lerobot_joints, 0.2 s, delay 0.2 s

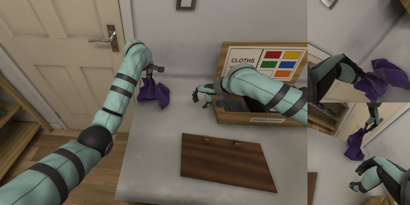R joints 66 55 -53 97 88 -68 31, 573 -143 130, 0 1 -100, 76 66 0, 30, tips 12 18 104, 17 61 105, 4 61 105. L joints 65 2 -1 71 29 -100 46, 683 76 170, 9 -1 -100, -99 7 -9, 0, tips 11 -33 105, 18 -39 104, 3 -40 106. Torso joints 221. Base. Head 5 38. Camera 160 6 564, 68 7 -73, 9 -100 -1
{"right_j1.pos": 66.0, "right_j2.pos": 55.1, "right_j3.pos": -52.6, "right_j4.pos": 97.0, "right_j5.pos": 88.1, "right_j6.pos": -67.8, "right_j7.pos": 31.2, "right_grip.pos": 38, "right_thumb_x.pos": 12.5, "right_thumb_y.pos": 17.9, "right_thumb_z.pos": 104.2, "right_index_x.pos": 17.4, "right_index_y.pos": 60.8, "right_index_z.pos": 104.9, "right_middle_x.pos": 3.8, "right_middle_y.pos": 60.8, "right_middle_z.pos": 105.0, "left_j1.pos": 65.2, "left_j2.pos": 1.7, "left_j3.pos": -0.9, "left_j4.pos": 70.6, "left_j5.pos": 29.1, "left_j6.pos": -99.6, "left_j7.pos": 45.9, "left_grip.pos": 0, "left_thumb_x.pos": 10.6, "left_thumb_y.pos": -33.5, "left_thumb_z.pos": 104.7, "left_index_x.pos": 17.7, "left_index_y.pos": -38.8, "left_index_z.pos": 104.4, "left_middle_x.pos": 3.0, "left_middle_y.pos": -40.3, "left_middle_z.pos": 105.9, "t1.pos": 220.7, "forward.pos": 0.0, "left.pos": 0.0, "turn_left.pos": 0.0, "pan.pos": 5.0, "tilt.pos": 38.1}

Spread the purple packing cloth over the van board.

{"right_j1.pos": 66.1, "right_j2.pos": 55.3, "right_j3.pos": -52.5, "right_j4.pos": 97.2, "right_j5.pos": 88.1, "right_j6.pos": -67.9, "right_j7.pos": 31.4, "right_grip.pos": 38, "right_thumb_x.pos": 12.6, "right_thumb_y.pos": 17.7, "right_thumb_z.pos": 104.2, "right_index_x.pos": 17.4, "right_index_y.pos": 60.9, "right_index_z.pos": 104.9, "right_middle_x.pos": 3.8, "right_middle_y.pos": 60.8, "right_middle_z.pos": 105.0, "left_j1.pos": 65.2, "left_j2.pos": 1.8, "left_j3.pos": -1.0, "left_j4.pos": 70.9, "left_j5.pos": 29.2, "left_j6.pos": -99.8, "left_j7.pos": 46.0, "left_grip.pos": 0, "left_thumb_x.pos": 15.9, "left_thumb_y.pos": -61.8, "left_thumb_z.pos": 90.2, "left_index_x.pos": 15.4, "left_index_y.pos": -22.7, "left_index_z.pos": 95.2, "left_middle_x.pos": 4.6, "left_middle_y.pos": -29.0, "left_middle_z.pos": 99.1, "t1.pos": 220.6, "forward.pos": 0.0, "left.pos": -0.1, "turn_left.pos": 0.0, "pan.pos": 5.0, "tilt.pos": 38.0}
